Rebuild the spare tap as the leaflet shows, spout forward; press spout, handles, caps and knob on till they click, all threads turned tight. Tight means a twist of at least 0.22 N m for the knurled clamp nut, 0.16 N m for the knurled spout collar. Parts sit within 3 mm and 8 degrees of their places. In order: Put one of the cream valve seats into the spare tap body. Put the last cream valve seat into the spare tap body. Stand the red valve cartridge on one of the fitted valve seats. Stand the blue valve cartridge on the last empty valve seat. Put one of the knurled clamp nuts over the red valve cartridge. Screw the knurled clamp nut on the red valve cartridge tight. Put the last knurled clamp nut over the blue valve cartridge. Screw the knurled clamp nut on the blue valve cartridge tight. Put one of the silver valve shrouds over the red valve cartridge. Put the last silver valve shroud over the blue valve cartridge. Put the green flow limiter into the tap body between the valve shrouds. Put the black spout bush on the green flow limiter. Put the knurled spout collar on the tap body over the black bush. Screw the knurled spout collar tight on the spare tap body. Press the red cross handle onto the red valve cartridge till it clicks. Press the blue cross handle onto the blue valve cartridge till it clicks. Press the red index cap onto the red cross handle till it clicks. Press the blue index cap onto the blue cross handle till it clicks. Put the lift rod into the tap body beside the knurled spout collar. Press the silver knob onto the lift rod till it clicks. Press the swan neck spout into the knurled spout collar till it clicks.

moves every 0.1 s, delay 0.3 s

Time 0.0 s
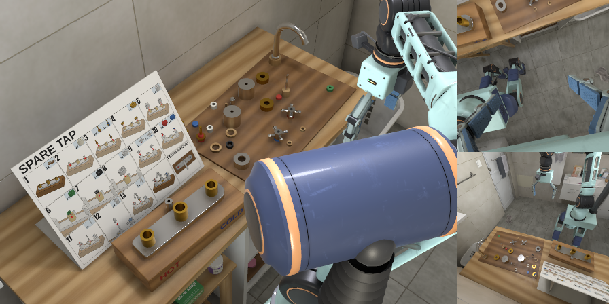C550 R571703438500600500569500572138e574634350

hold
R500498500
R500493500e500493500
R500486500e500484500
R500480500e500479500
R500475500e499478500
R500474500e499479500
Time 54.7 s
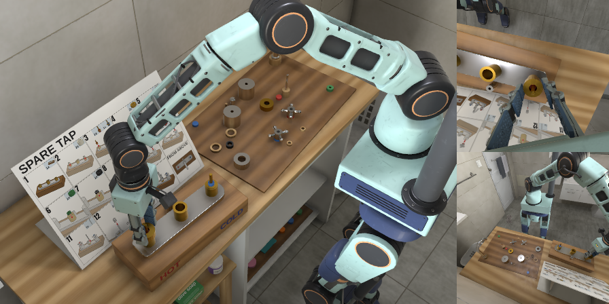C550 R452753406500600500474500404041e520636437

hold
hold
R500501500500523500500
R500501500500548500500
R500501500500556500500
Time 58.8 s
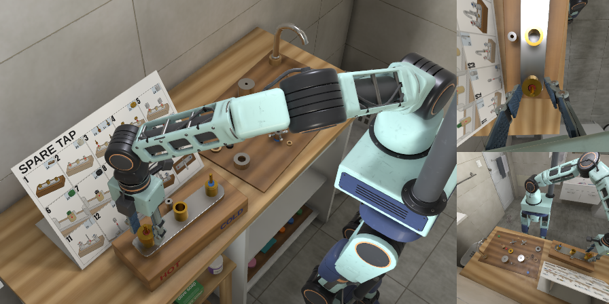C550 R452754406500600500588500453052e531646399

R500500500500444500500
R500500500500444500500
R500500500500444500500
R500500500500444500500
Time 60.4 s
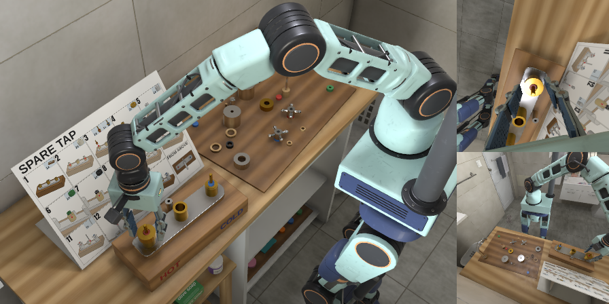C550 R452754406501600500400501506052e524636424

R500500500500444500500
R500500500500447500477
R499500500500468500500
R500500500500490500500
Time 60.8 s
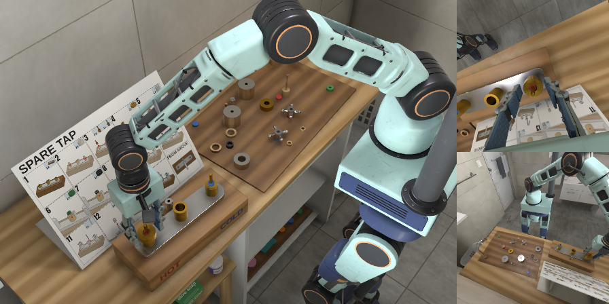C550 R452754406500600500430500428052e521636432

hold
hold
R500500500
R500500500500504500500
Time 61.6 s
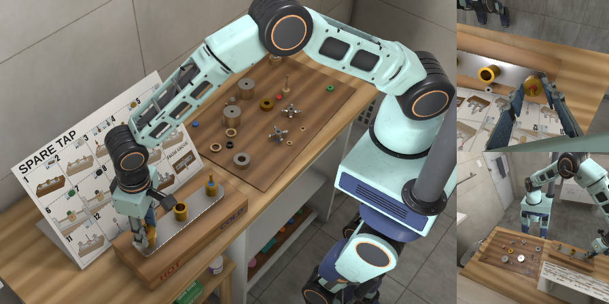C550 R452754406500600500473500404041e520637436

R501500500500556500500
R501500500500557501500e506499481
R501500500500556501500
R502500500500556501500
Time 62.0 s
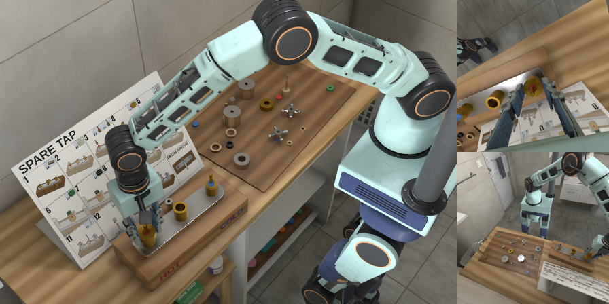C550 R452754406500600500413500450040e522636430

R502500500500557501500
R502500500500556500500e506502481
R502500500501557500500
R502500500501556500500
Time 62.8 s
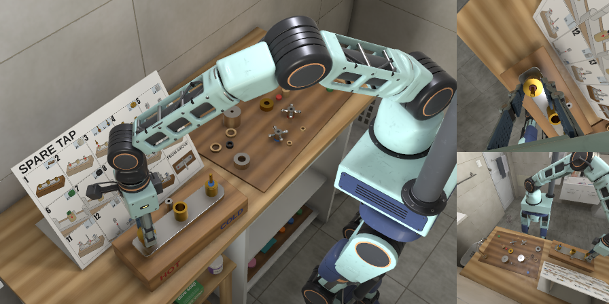C550 R452754406500600499465500594040e526637415

R502500499500556499500
R501500499500557500500
R501500499500557500500
R501500499500556500500
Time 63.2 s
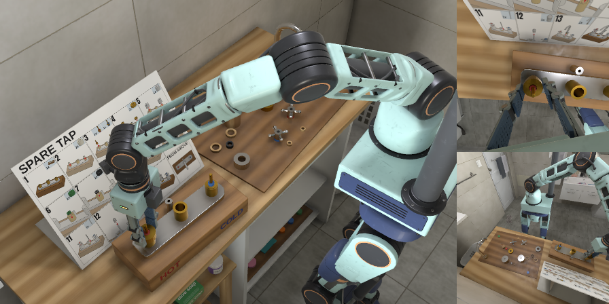C550 R451754407500600500539500592040e528640409

R501500499500557500500e504510485
R501500499500556500500
R501500499500556500500
R500500500500553499500e503511488
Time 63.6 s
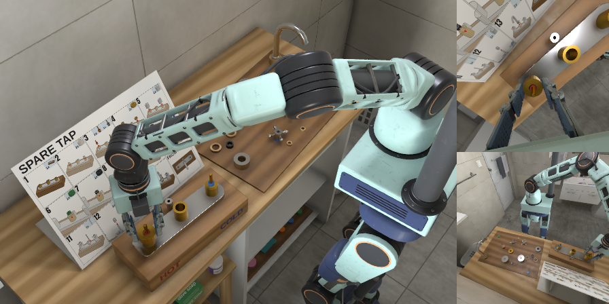C550 R452754407500600500598500519040e530643403

R500500500500533500500
R500500500500511500500
hold
hold
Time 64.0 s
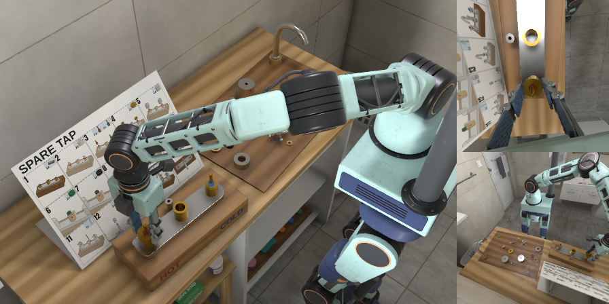C550 R452754407500600500579500439040e531648397

R500500500500499500511
hold
hold
hold
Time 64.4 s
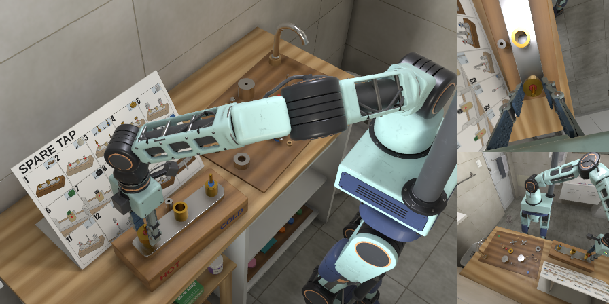C550 R452754407500600500573500432040e531648396

R500500500500496500500
R500500500500476500500
R500500500500455500500
R500500500500446500500
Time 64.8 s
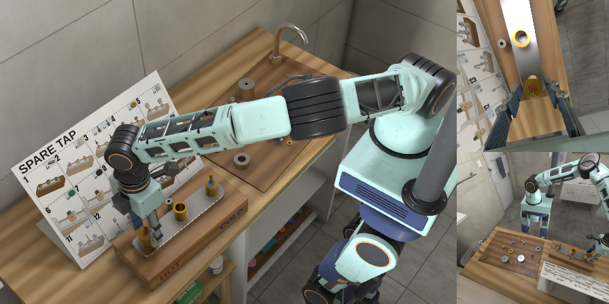C550 R452754407500600500573500432052e531648396

R500499500500444500500e497492511
R500500500500444500500
R500500500500444500500
R500500500500444500500
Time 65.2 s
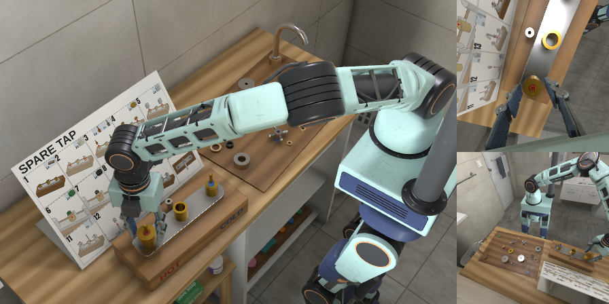C550 R452754407500600500599500483052e530645400

R500499500500443500500
R500500500500443500500e496494512
R500500500500444500500
R501500499500444500500
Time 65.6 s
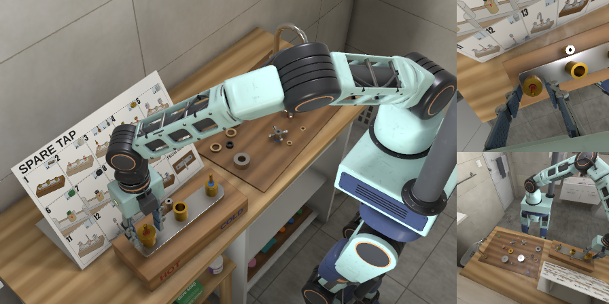C550 R452754407500600500569500572052e529641406

R501500500500444500500
R500499500500444500500
R500500500500444500500
R500500500501443500500
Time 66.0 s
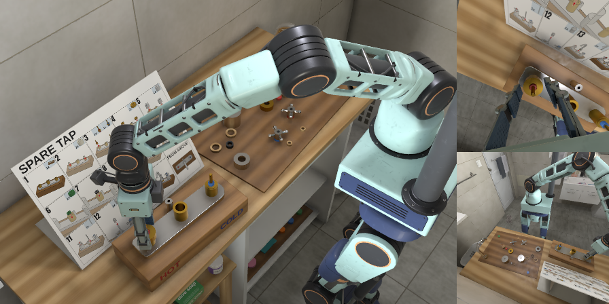C550 R452754406500600500501500600052e527638412

R500500501501444500500e496499513
R500500500500444500500
R500500500500444499500
R500500501500444499500
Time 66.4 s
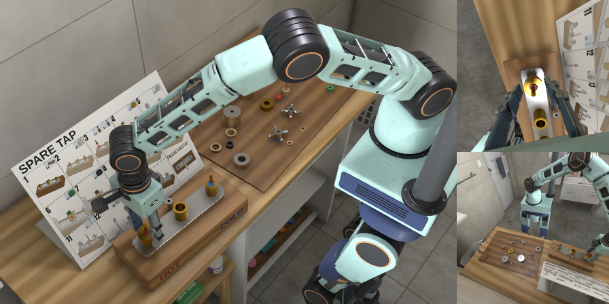C550 R452754406500600500418500557052e525636420

R500500500500443500500e496499514
R500500500500444500500
R500500499500444500500
R500501500500444500500
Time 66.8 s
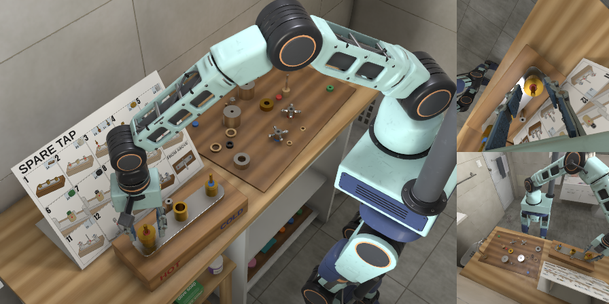C550 R452754406500600500403500474052e523636427

R500500500500448500477
R500500500500468500500
hold
R500500500
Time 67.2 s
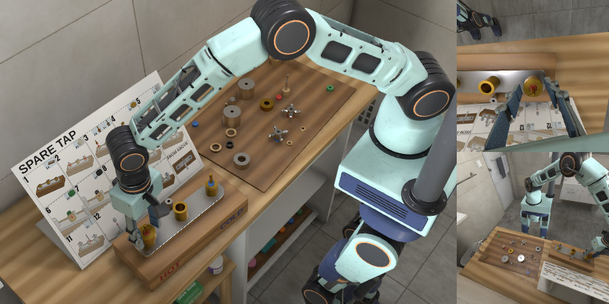C550 R452754406500600500456500410052e521636433

hold
hold
R500500500500504500500
R500500500500524500500
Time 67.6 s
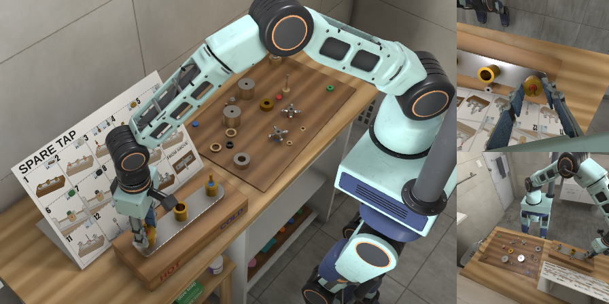C550 R452754406500600500474500403041e520637436

R500500500500545500500e504498485
R500500500500555500500
R500500500500557500500
R501500501500557500500
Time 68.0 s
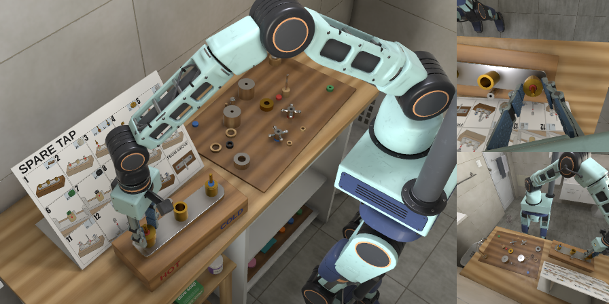C550 R452754406500600500451500413040e521637435

R501500501500556500500e506499482
R501500501500556500500
R501500501500556501500
R502500500500557500500
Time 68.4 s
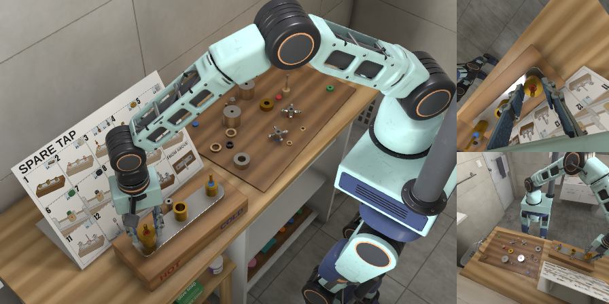C550 R452754406500600500404500471040e522636428

R502500500501557500500
R502500500501556500500e507503480
R502500500500556500500
R502500500500557500500
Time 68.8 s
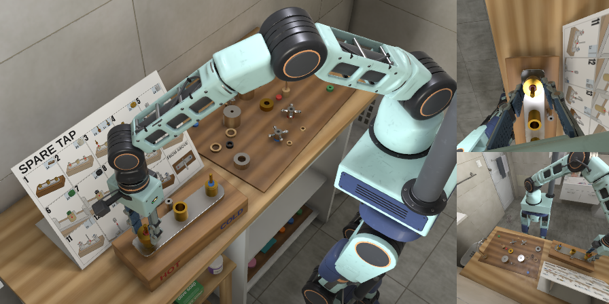C550 R452754406500600499416501554040e524637421

R502500500500557499500
R502500500500556499500
R502500499500556499500e505508482
R502500499500557500500
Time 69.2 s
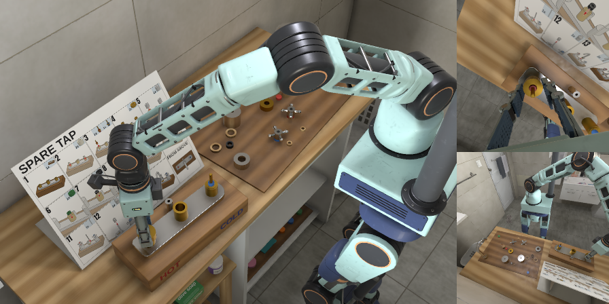C550 R451754406500600499498501600040e527638414

R501500499500556500500
R501500499500556499500
R501500499500556500500
R501500499500556500500e505510484
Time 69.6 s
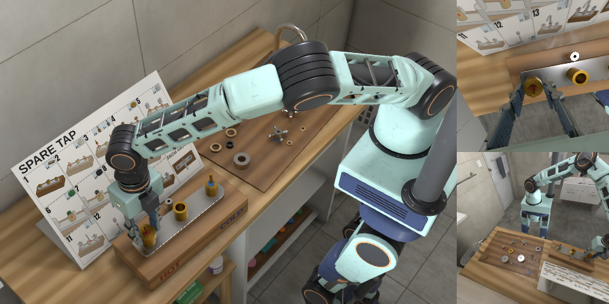C550 R451754407500600500567500574040e529641407

R501500499500557500500
R500500499500557500500
R500500500500553499500
R500500500500532500500
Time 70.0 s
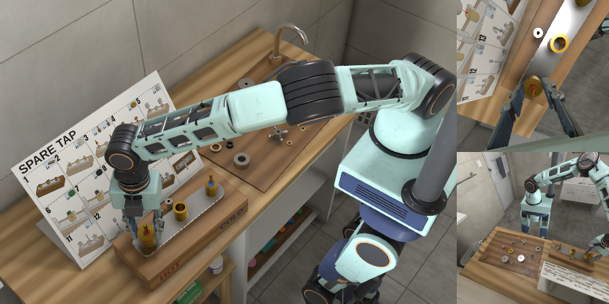C550 R452754407500600500599500487040e530645401

R500500500500511500500
hold
hold
R500500500500499500511
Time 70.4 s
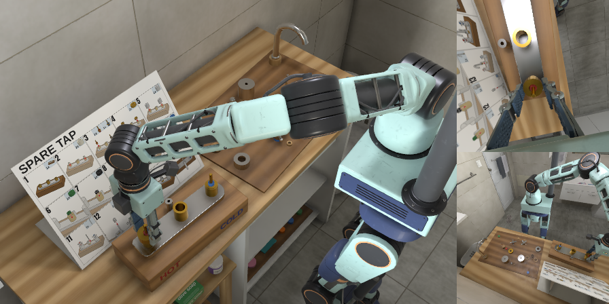C550 R452754407500600500573500432040e531648397

hold
hold
hold
R500500500500496499500
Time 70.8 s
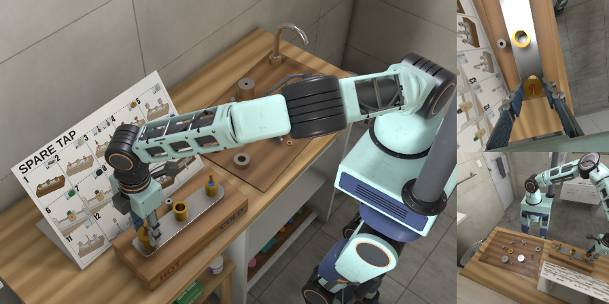C550 R452754407499600500573500432046e531648396

R500500500500476499500
R500500500500455500500e498494507
R500500500500446501500
R500500500500444500500
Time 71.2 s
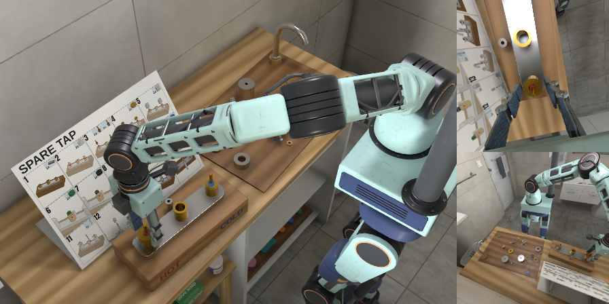C550 R452754407500600500578500438051e531648397

R500500500500444500500
R500499500500443500500e497491512
R501500499500443500500
R500500499500444500500
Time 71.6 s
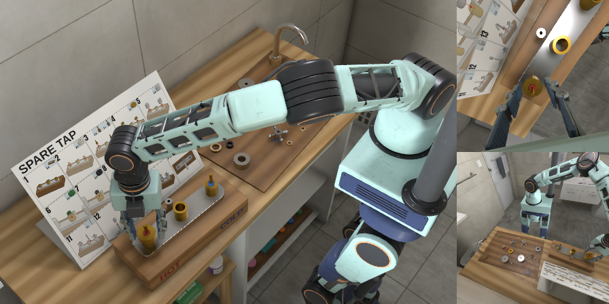C550 R452755407500600500600500504051e530645401

R500500501500444500500
R500500500500444500500
R500499500500443500500e496495513
R500500500500443500500
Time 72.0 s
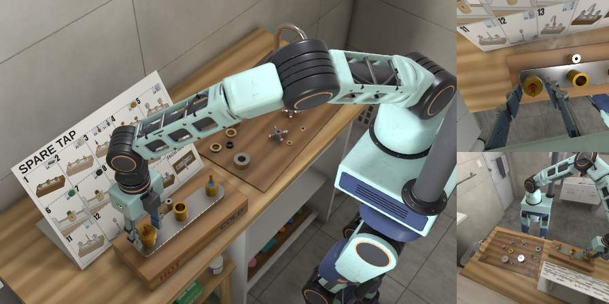C550 R452755406500600500553500585051e528641407

R501500500500444499500
R500499500500444500500
R500500500500443500500
R500500500500444500500e496498514
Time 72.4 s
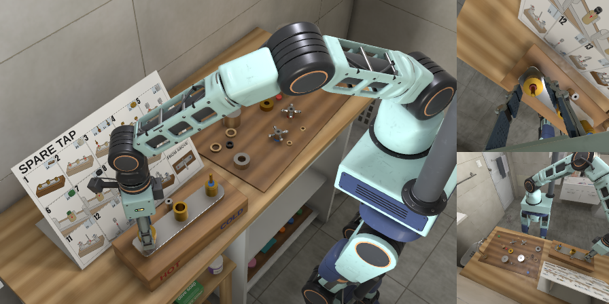C550 R452755406500600500469500595051e527638414

R500500500500444500500
R500500500500444500500
R500500501500444500500
R500500500500444500500
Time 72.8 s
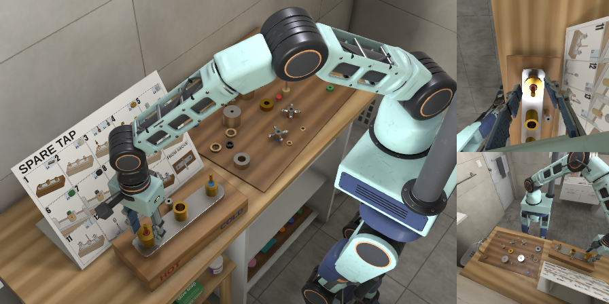C550 R452754406500600500407500538051e525637421

R500500500500444500500
R500500500500444500500e495502513
R500501500501444500500
R500501499501448500478
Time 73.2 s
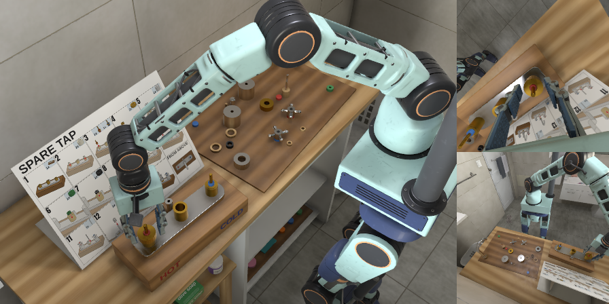C550 R452754406500600500411500454051e522636428

R500500500500467499500
hold
hold
hold
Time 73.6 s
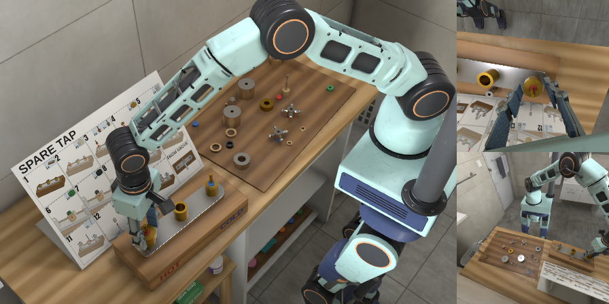C550 R452755406500600500465500406050e521637434

hold
R500500500500504500500
R500500500500524501500
R500500500500546501500
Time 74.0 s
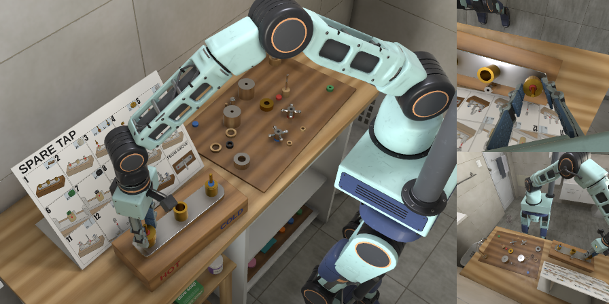C550 R452755406500600500474500403040e520637435

R500500500500555500500
R500500500499556500500e505498482
R501500501500556500500
R501500501500557501500
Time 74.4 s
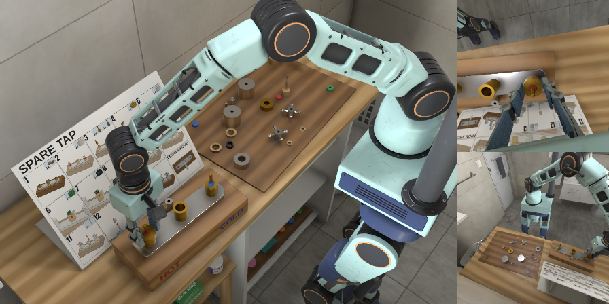C550 R452755406500600500442500419040e521637433

R501500501500556500500
R501500501500556500500
R502500500501557500500
R502500500501556499500e506503480
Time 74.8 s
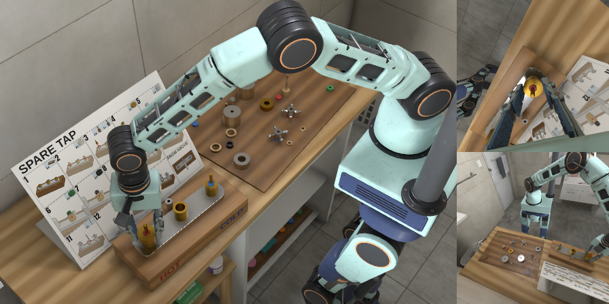C550 R452755406500600499400500503040e523636425

R502500500500556499500
R502500500500556500500
R502500500500557499500
R502500499500557499500
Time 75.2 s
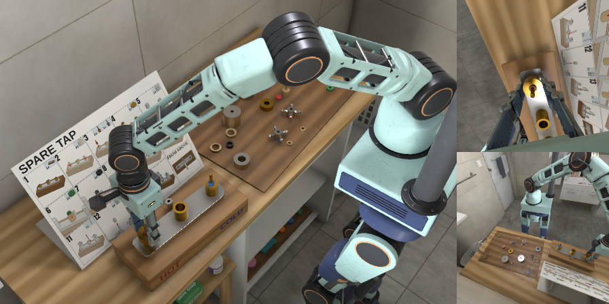C550 R452755406500600500437500578040e525637418

R501500499500556499500e505508482
R501500499500555500500
R501500499500556500500
R501500499500557500500
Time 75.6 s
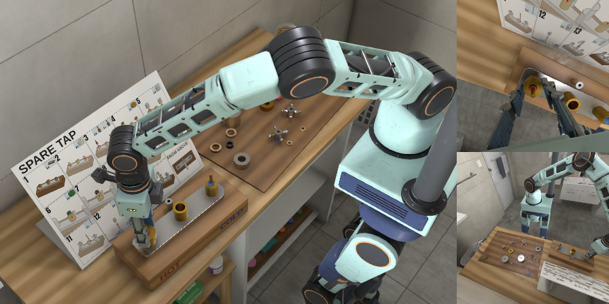C550 R452755406500600500509500600039e527639412

R501500499500557500500
R501500499500556500500e504510485
R501500499500556500500
R501500500500557500500
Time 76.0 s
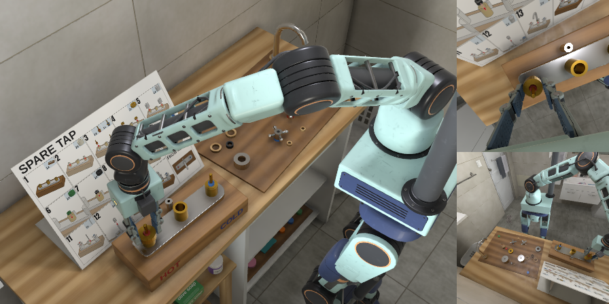C550 R451755407500600500581500558039e529642405

R501500500500556500500
R501500500500552500500e503511488
R500500500500533500500
hold
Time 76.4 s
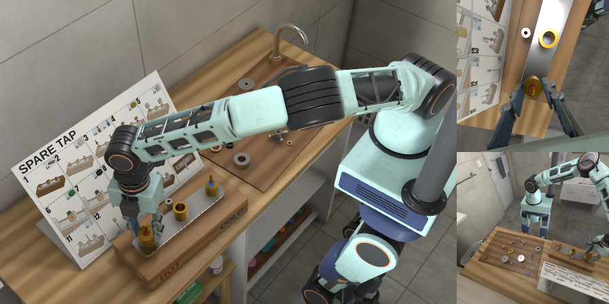C550 R452755407500600500597500475039e530646399

hold
R500500500500500500500
R500500500500500500512
hold
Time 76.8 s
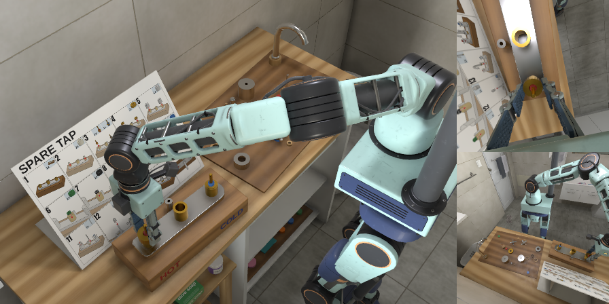C550 R452755407500600500573500432039e531649396

hold
hold
R500500500500496500500
R500500500500476500500
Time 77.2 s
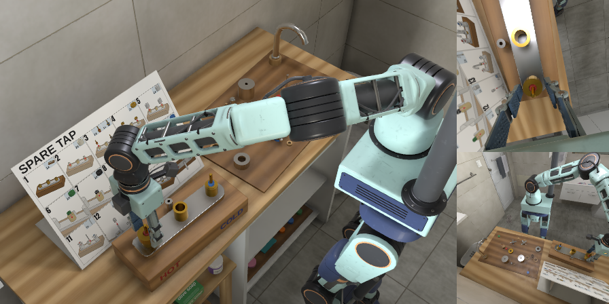C550 R452755407500600500573500432052e531649396

R500500500500455500500
R500500500500446500500
R500499500500443500500e497492510
R500499499500443500500
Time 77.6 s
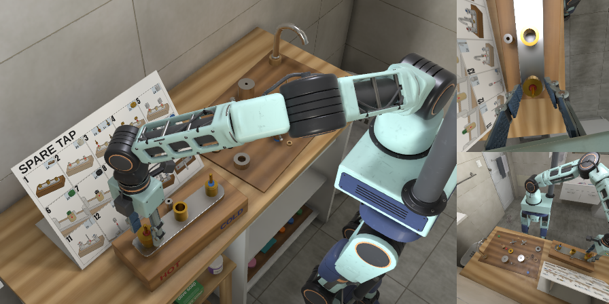C550 R452755407500600500588500452052e531648397

R500500499500444500500
R500500500500444500500
R500500501500444500500
R501500500500444500500
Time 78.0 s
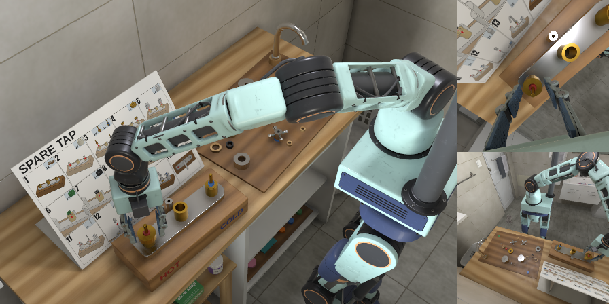C550 R452755406500600500593500536052e530644402

R501500500500444500500e497494512
R500499500500444500500
R500500500500443500500
R500500500500444500500
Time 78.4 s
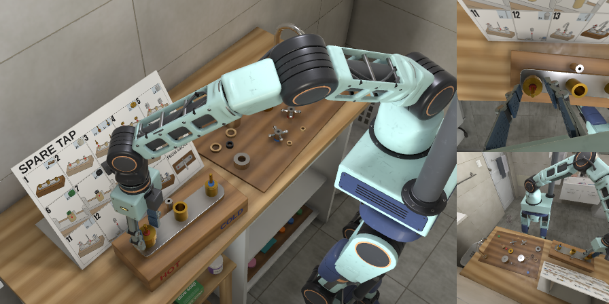C550 R452755406500600500533500594052e528640409

R500500500500444500500
R500500500500444500500e495497514
R500500500500443499500
R500500500500444500500
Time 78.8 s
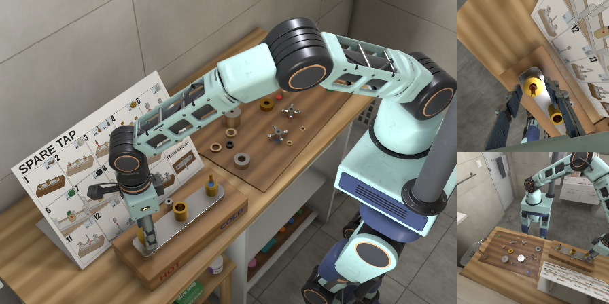C550 R452755406500600500449500586052e526638415

R500500501500445500500
R500500500500444500500
R499500500500444500500e496500514
R500500500500444500500
